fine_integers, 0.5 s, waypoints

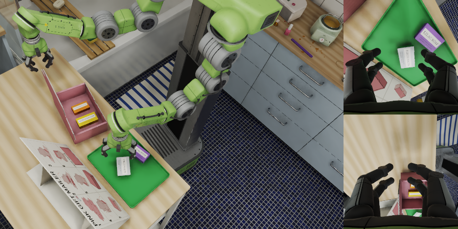R 568 -310 1018, -1 0 -100, -100 8 1, 31, tips 18 -23 146, 18 23 146, -18 24 147, -18 -24 146. L 474 186 931, 0 0 -100, -79 61 0, 87, tips 18 52 147, 18 -51 147, -18 -51 147, -18 52 147. Base. Camera 778 657 2157, -41 -35 -84, -80 58 15
56775,-30971,101786,21274,-23096,-91,3072,1850,-2326,14638,1842,2347,14641,-1842,2357,14655,-1842,-2388,14630,47406,18578,93111,-13872,28182,-40,8698,1849,5153,14664,1842,-5144,14667,-1842,-5146,14676,-1842,5169,14654,0,0,0

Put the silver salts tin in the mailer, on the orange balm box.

56789,-30954,101776,21388,-22994,31,3055,1837,-2266,14649,1842,2356,14636,-1842,2306,14664,-1842,-2331,14568,46999,22898,91648,-16406,26775,44,8743,1854,5170,14662,1842,-5181,14664,-1842,-5208,14670,-1842,5202,14652,-28,-23,7
